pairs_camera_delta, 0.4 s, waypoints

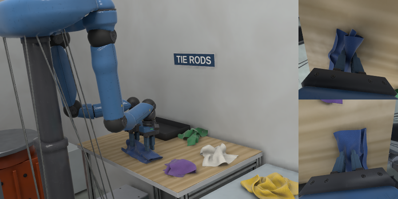R 2 253 1807, 3 99 16, -81 12 -58, 21. L -81 243 1917, 3 98 17, 80 -13 58, 21. Base. Camera 1544, -9 -97 -22

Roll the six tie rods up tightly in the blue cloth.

R: position x=-3 y=+0 z=-3 rotation rx=+2.0 ry=-0.2 rz=-2.2 grip=+43 | L: position x=+0 y=+12 z=+1 rotation rx=+2.4 ry=+0.6 rz=-3.6 grip=+15 | base forward=+0 left=+0 turn_left=+0.0
